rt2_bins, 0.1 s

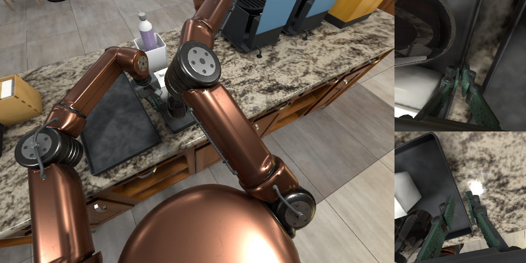R 712 -352 153, -1 0 -100, -1 -100 0, 26. L 668 -84 30, 1 -9 -100, -7 99 -9, 6. Camera 165 -31 641, 42 -23 -88, -47 -88 0

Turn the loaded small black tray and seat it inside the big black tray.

0 129 130 127 128 128 129 207 128 128 128 128 128 128 255
